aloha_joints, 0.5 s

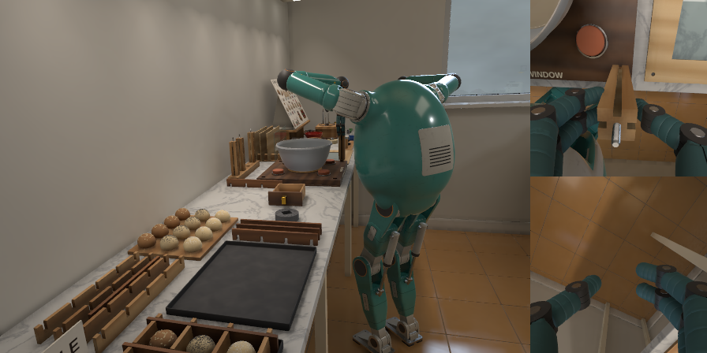R joints 69 93 -57 84 99 -90 -69, 444 -520 1003, 0 0 -100, 21 98 0, 34, tips 0 -26 145, 12 25 146, -12 25 146. L joints 112 48 -79 123 -72 82 52, 306 43 1029, -3 2 -100, 70 -71 -3, 23, tips 0 19 145, 12 -21 146, -12 -20 146. Torso joints 478. Base. Camera -1191 1265 1327, 86 -45 -26, -47 -88 -6
[1.948, 0.838, -1.383, 2.150, -1.255, 1.433, 0.902, 0.18, 0.000, 0.019, 0.145, 0.012, -0.021, 0.146, -0.012, -0.020, 0.146, 1.203, 1.617, -0.999, 1.461, 1.727, -1.565, -1.203, 0.27, 0.000, -0.026, 0.145, 0.012, 0.025, 0.146, -0.012, 0.025, 0.146, 0.478, 0.000, 0.000, 0.000]

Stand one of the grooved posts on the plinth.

[1.928, 0.831, -1.400, 2.160, -1.287, 1.416, 0.913, 0.06, 0.000, -0.010, 0.130, 0.012, 0.004, 0.135, -0.012, 0.005, 0.136, 1.203, 1.617, -0.999, 1.461, 1.727, -1.565, -1.202, 0.27, 0.000, -0.026, 0.145, 0.012, 0.025, 0.146, -0.012, 0.026, 0.146, 0.478, 0.000, 0.000, 0.000]
